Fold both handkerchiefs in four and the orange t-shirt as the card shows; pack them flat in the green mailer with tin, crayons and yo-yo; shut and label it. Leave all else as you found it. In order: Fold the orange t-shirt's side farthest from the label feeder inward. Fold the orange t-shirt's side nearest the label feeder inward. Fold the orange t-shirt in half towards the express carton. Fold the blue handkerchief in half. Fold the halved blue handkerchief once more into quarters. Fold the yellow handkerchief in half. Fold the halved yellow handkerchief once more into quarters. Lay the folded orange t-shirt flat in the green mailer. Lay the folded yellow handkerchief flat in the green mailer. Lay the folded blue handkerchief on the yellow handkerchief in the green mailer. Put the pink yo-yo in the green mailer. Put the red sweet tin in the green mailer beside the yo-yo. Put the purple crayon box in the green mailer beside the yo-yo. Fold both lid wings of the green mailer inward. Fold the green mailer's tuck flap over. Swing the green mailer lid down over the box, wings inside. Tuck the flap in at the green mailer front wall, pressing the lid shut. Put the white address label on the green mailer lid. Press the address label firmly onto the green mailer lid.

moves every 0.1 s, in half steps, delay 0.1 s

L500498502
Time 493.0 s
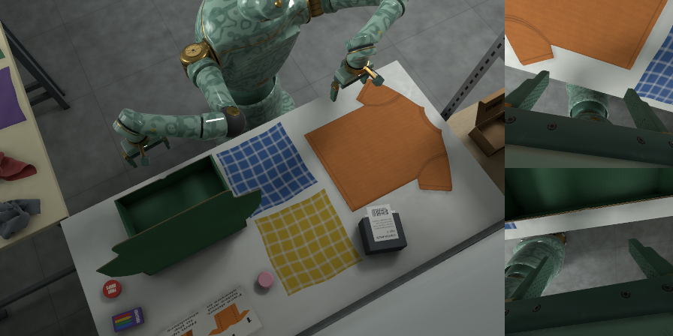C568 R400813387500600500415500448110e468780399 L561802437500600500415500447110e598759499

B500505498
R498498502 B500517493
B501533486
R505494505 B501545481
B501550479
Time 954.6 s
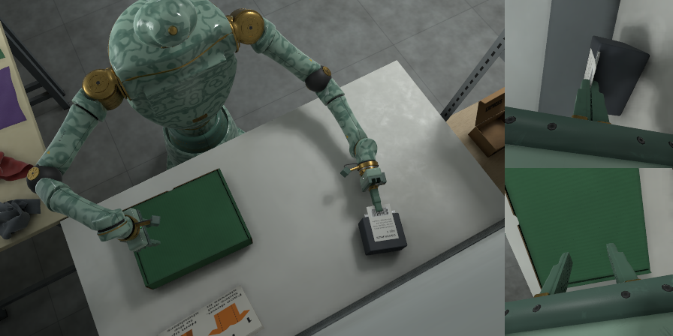C568 R408812322524596512541501409052e337775354 L583834342514505401498600505000e540815458

L499498506
L498494513
L497490519
L498488521
L496488523
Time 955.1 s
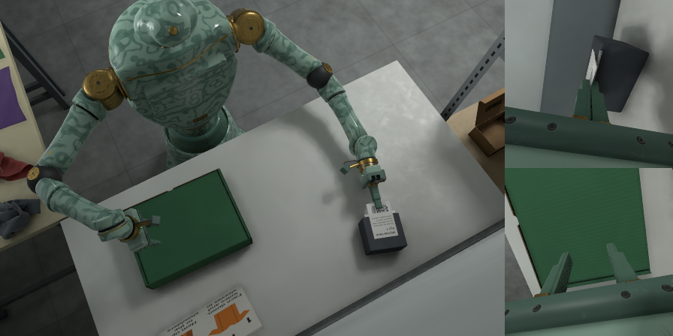C568 R408812323523596512541501409052e337775354 L583833345514505401499600505000e541814462

L496488523
L497492517
hold
hold
hold
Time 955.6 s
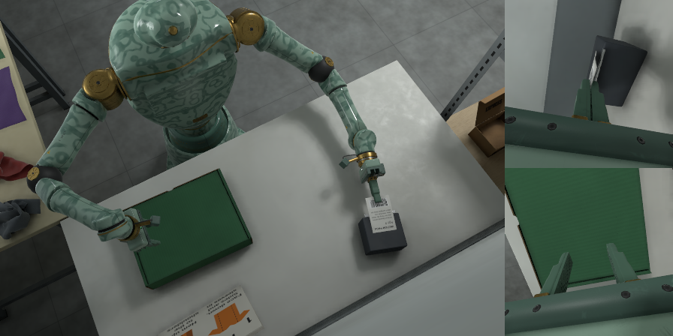C568 R408812322523596512541501409052e337775354 L582831349514505401499600505000e543814468

L499484518498500498500
L501468536496500499500
L495454550494502499500
L485444554494504499500
L472440546496512499500
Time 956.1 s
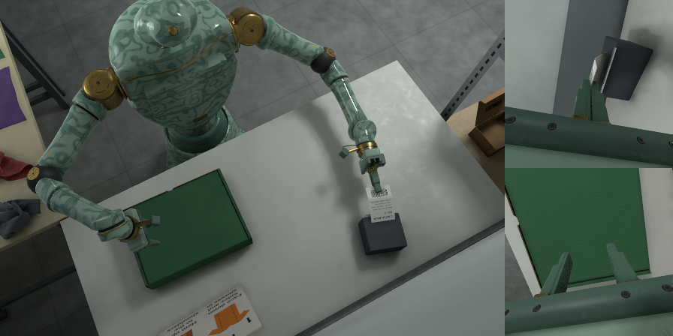C568 R408812322524596512541501409052e337775354 L582824357513502401500600502000e545813476

L457438534496520501500
L438440519498526500500
L422446508500530500500
L417458501500530500500
L416472499500530500500
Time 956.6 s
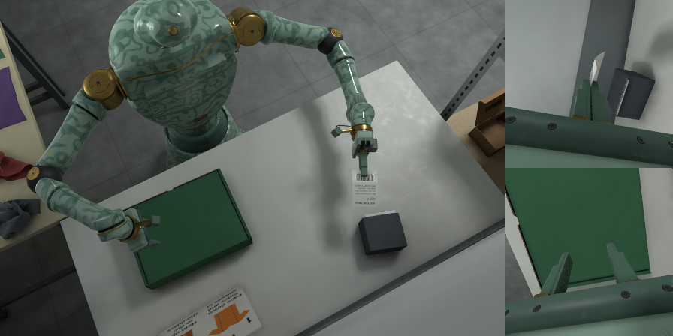C568 R408812322523596512541501409052e337775354 L566808364493500400500600500000e550802488

L414480495502528500500
L409486492502528500500
L404488489502528500500
L402490487502526498500
L408490486502524498500
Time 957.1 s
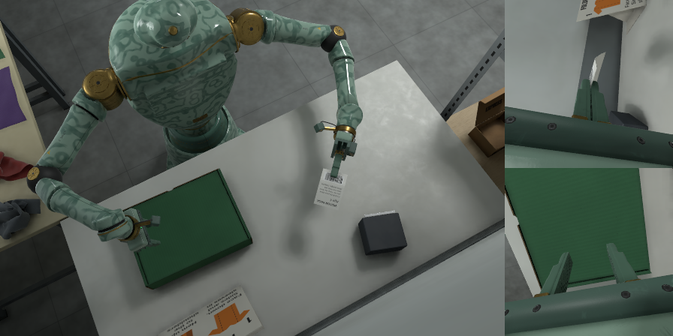C568 R408812322523596512541501409052e337775354 L541804361467502406501600502000e553797486

L412492488502524500500
L412494486502524500500
L409494482502524500500
L407494482502524500500
L407496482502524500500
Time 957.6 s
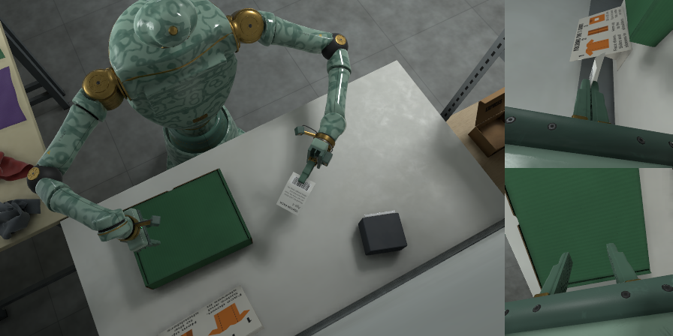C568 R408812322523596512541501409052e337775354 L516802357447504415502600503000e553797477

L408498484502524498500
L410498484504522497500
L412498484504522497500
L412500484502520498500
L413500481502520498500
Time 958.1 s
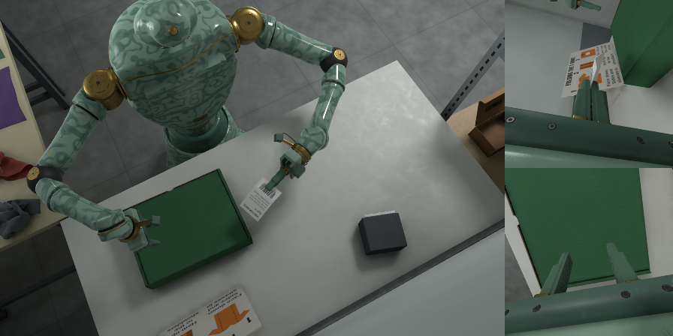C568 R408812322523596512541501409052e337775354 L491801352430507429505600504000e552796463

L413500481504520497500
L413502481503520495500
L412502484501520496500
L413502481502518498500
L413504481504518497500
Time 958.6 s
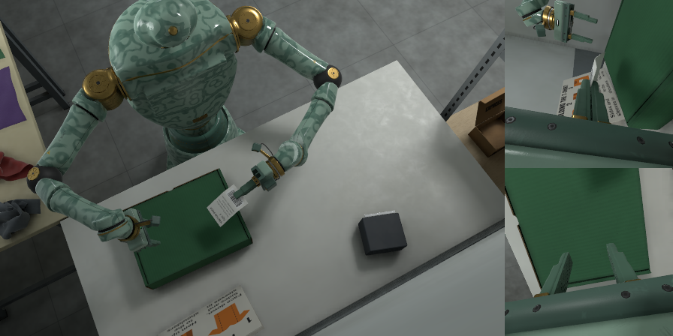C568 R408812322523596512541501409052e337775354 L467802347418510444509599505000e545795445

L413504479503520495500
L417506481501518496500
L436506485502514498500
L458504491502510498500e474490468
L481500495
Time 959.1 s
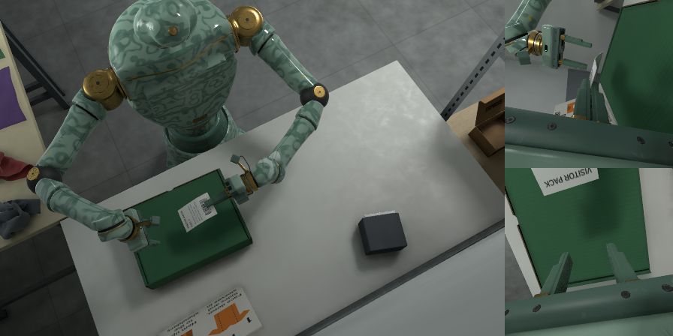C568 R408812322523596512541501409052e337775354 L446804342410514458512599506000e534795428

hold
L500498502
hold
R498500502500500500497 L498500502
R499504508 L491508498502500498500
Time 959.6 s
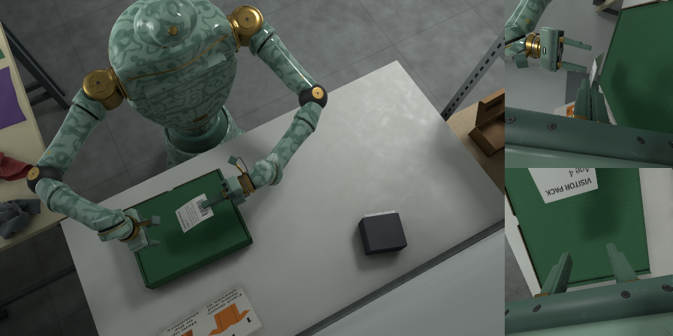C568 R408812322523596512541501409052e337775354 L444804341410514459513599506000e532793426

R501508514500500500496 L485516495501500496500
R499510516 L476526490503500493500
R501510516500500500497 L469536485504500491500
R505516515 L465538484504500489500
R509520517 L467536486504500489500
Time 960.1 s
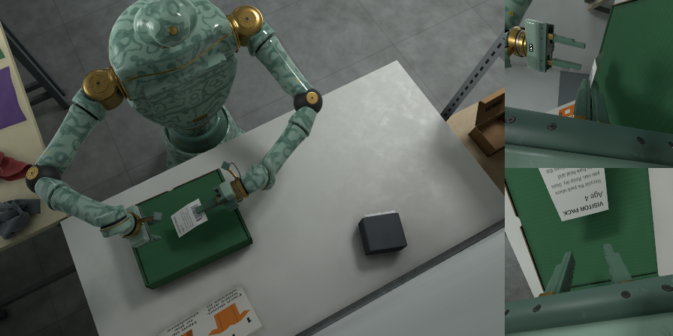C568 R409814326523597512541501409043e335776355 L438811339411520460519598508000e528793423

R511520514498500502500 L476526490503498493500
R512520510 L485520495503498495500
R514518508498500502500 L493522497503500493500
R514518508498500502497 L498526500502500491500
R514518508 L503524504506500489500
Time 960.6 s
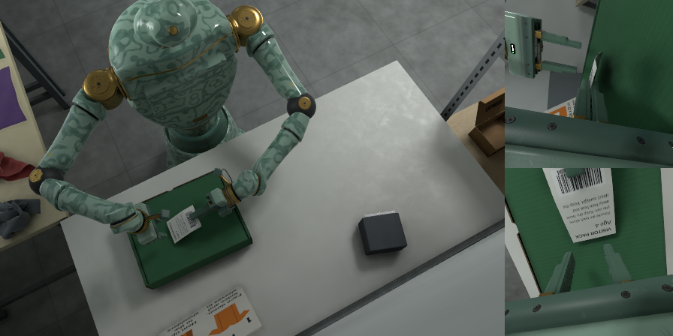C568 R412820329521597511541501409042e336778355 L433818336413528460525596511000e523793418

R511516506 L507520505507500484500
R513516506498500502500 L509518504507500482500
R514518508 L509518504507500482500
R514518508498498502500 L507518503509500482500
R511516506 L505518503509500482500
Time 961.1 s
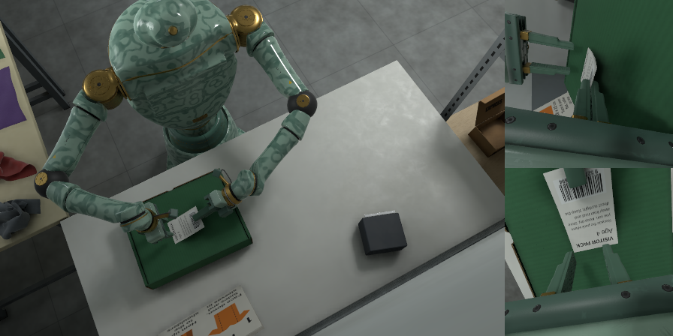C568 R415825330520598510541501409040e339781354 L435825337418543463539590518000e523785416

R509512504498500502500 L502516502507500482500
R507508503 L500512502505500485500
R505502503 L500506500504500491500
hold
L500498502
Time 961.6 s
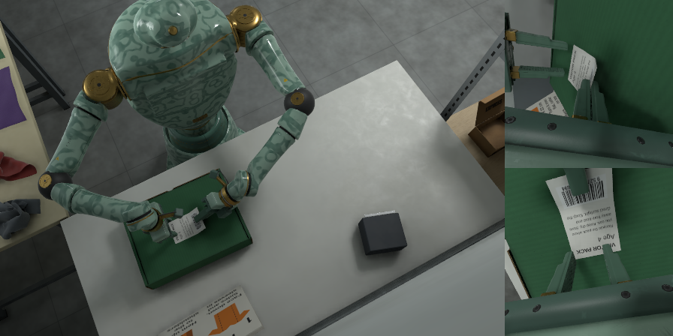C568 R417828331518598510541501409040e341782353 L435828337424555465550584523000e520777413

hold
R500500500
R506502497
R511504496
R511510494
R511516494
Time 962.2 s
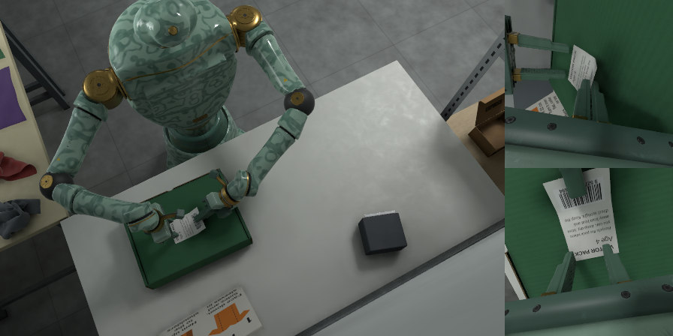C568 R419829331518598510541501409040e343783352 L436828338424555465550584523000e520777413

R508514497
R504510499
hold
hold
hold
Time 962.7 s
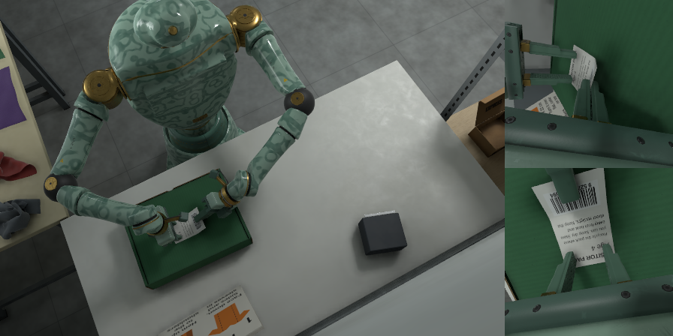C568 R420832330518598509541501409040e345784352 L436828338424555465550584523000e520777413

hold
R500502502
hold
hold
L500494500500500500515
L500490502
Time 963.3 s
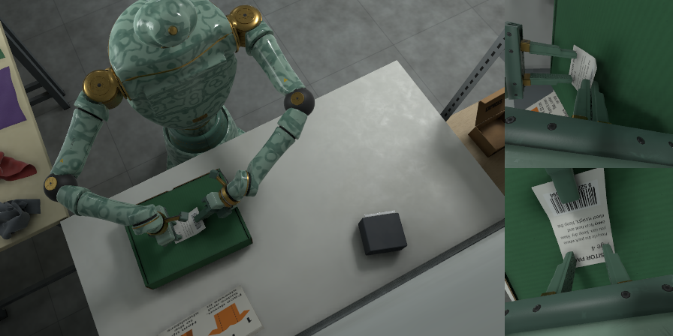C568 R420832330518598509541501409040e344784352 L436828338424555465550584523001e520777413

L505490503
L509490504500500500503
R500502500502500500497 L518484509
L525480512500500500508
R500504502 L533476516
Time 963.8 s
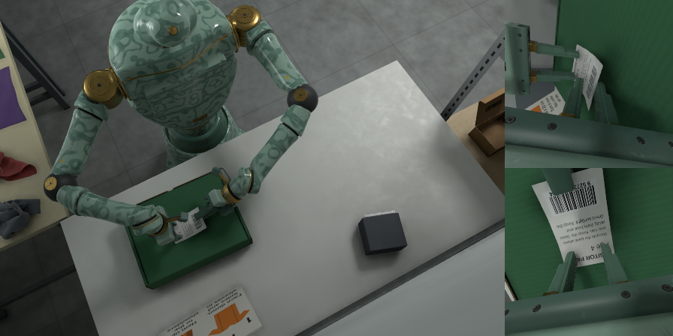C568 R420832329519598510541501409037e344784352 L439825339424555465550584523026e522775414

L534474518
L522482510
L507494503
hold
hold
hold
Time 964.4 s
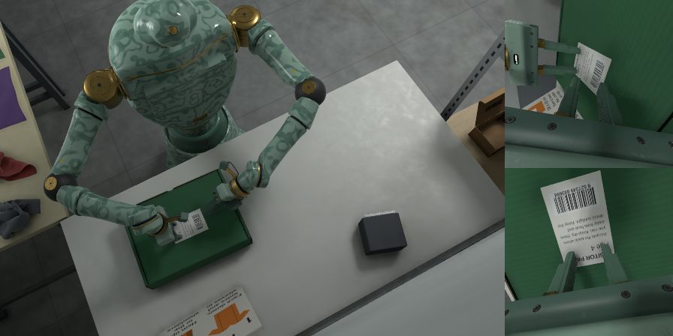C568 R420832329519598509541501409037e344784352 L444821342424555465550584523026e528771418

L514488510500500500510
L530474521500500500530
L549462532
L561454542500500500514
L568454547
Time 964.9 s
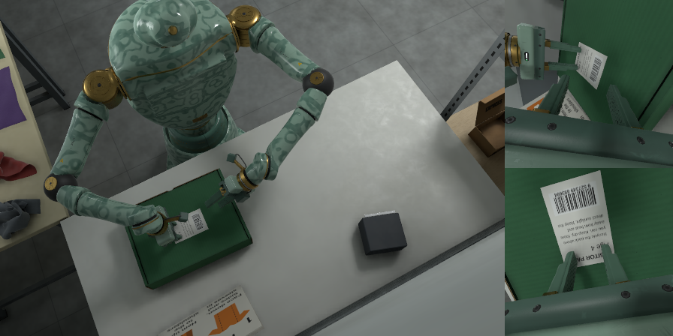C568 R420832329519598509541501409037e344784352 L452815347424555465550584523069e534768423

L568460551500502502512
L569462552
L569464552500500500511
L567466553
L565470553500502500512
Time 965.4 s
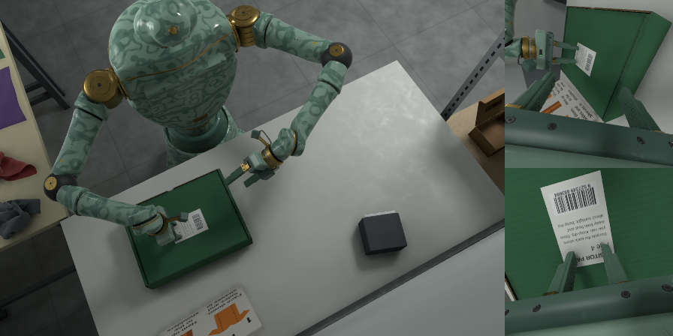C568 R420832329519598509541501409037e344784352 L471804361424554464549584523093e548762441

L567474555
L565476555502502502505
L551482546
L534490530500500500500
L517496515e504492520
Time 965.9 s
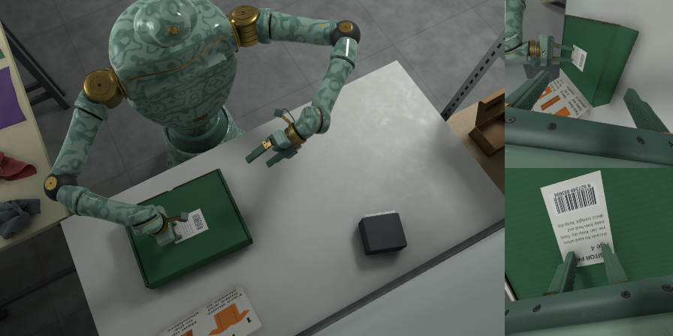C568 R420832329519598509541501409037e344784352 L488798374424554465549584523110e555762460

L505498505e501494506
Le500498500
hold
R500502502500500500503
R503494504
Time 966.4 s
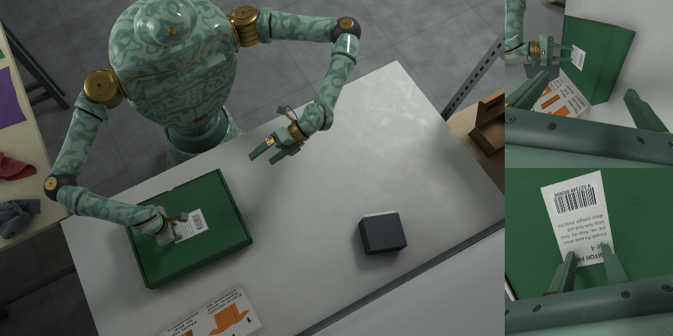C568 R420832329519598509541501409038e344784352 L489798375424554465549584522110e556761463

R507484505
R518482509
R529490515
R536500518
R535506516
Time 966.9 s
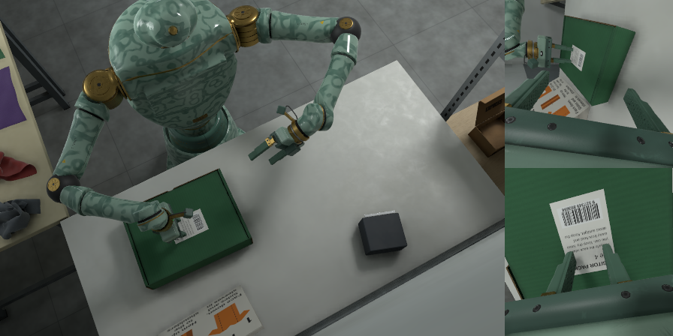C568 R425829332519598509541501409040e347783351 L489798375424554465549584523110e556761463

R522510510
R509510504
R502508502
R500506502
hold
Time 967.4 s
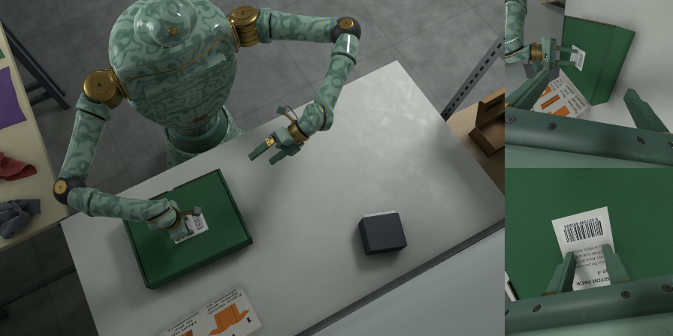C568 R430832334519598509541501409040e351785350 L489798375424554465549584523110e556761463

hold
hold
R500504502
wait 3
R503494504
R507484505
R518482509
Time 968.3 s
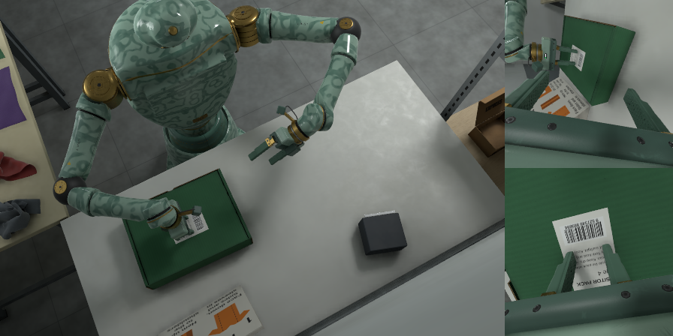C568 R430831334519598509541501409040e352785350 L489798375424554465549584523110e556761463

R529488515
R534498518
R533506514
R522510510
R509512506
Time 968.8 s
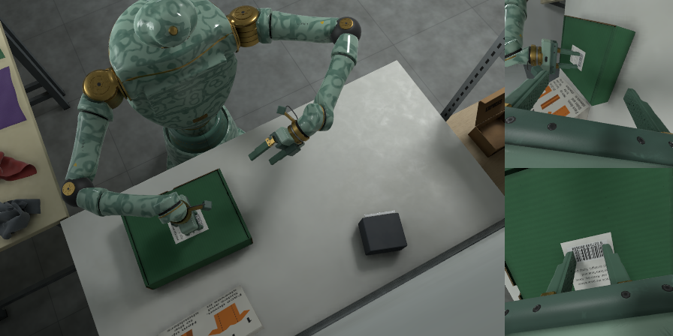C568 R438830337518598510541501409040e358784348 L489798375424554465549584523110e556761463

R500510502
R500508500
R500504500
hold
hold
R498484500500500500503
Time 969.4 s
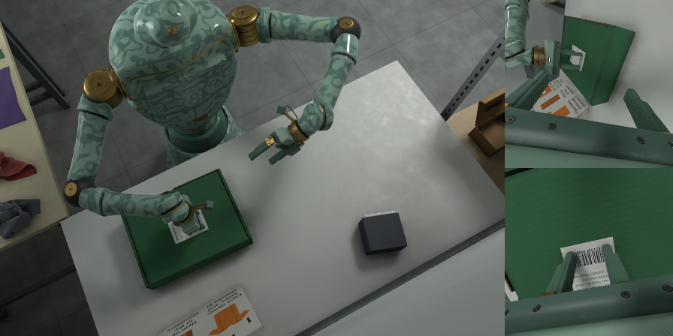C568 R439832338519598509541501409040e359785348 L489798375424554465549584523110e556761463

R494462501500500500521
R482438499
R467428498500500500516
R454434494
R446444492502500502514
